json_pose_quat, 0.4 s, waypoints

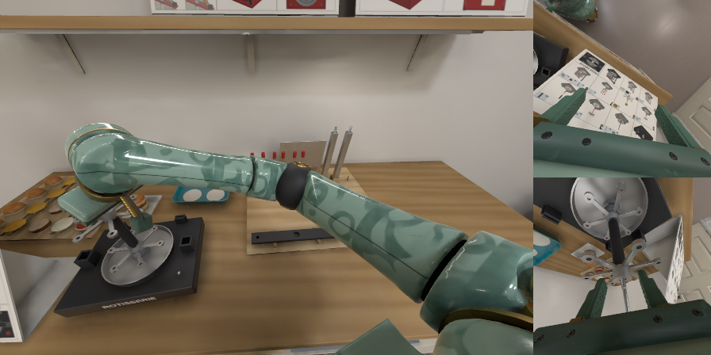R 491 184 1144, 45 49 -75, -73 68 0, 50. L 450 602 1244, 0 0 -100, -1 100 0, 110. Base. Head -23 39. Camera 131 -32 1429, 72 -30 -63, -38 -92 0
{"right": {"position": [0.491, 0.184, 1.144], "rotation": [0.326, -0.374, 0.856, 0.144], "gripper": 0.050}, "left": {"position": [0.450, 0.602, 1.244], "rotation": [0.001, 0.004, -1.000, -0.002], "gripper": 0.110}, "base": [0.000, 0.000, 0.000], "head": [-0.394, 0.677]}

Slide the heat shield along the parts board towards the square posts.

{"right": {"position": [0.472, 0.137, 1.168]}, "left": {"position": [0.449, 0.601, 1.245]}}
